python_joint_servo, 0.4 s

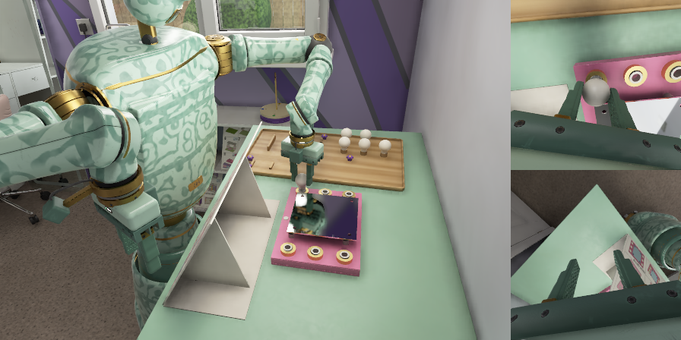R joints 141 77 -117 120 -117 120 100, 395 -373 281, 0 0 -100, -98 17 0, 53. L joints 98 50 -110 126 -130 87 142, 388 196 79, 0 -1 -100, 100 -2 0, 38. Torso joints 276. Base. Camera 799 -618 700, -49 69 -54, 84 54 -7
right.servo_j([2.455, 1.349, -2.034, 2.092, -2.042, 2.097, 1.753])
right.gripper.move(0.053)
left.servo_j([1.703, 0.865, -1.914, 2.195, -2.263, 1.516, 2.476])
left.gripper.move(0.038)
torso.move(0.276)
base.move(0.000, 0.000, 0.000)

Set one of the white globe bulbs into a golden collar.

right.servo_j([2.453, 1.347, -2.034, 2.089, -2.041, 2.094, 1.752])
left.servo_j([1.818, 0.825, -2.062, 2.189, -2.190, 1.389, 1.636])
left.gripper.move(0.001)
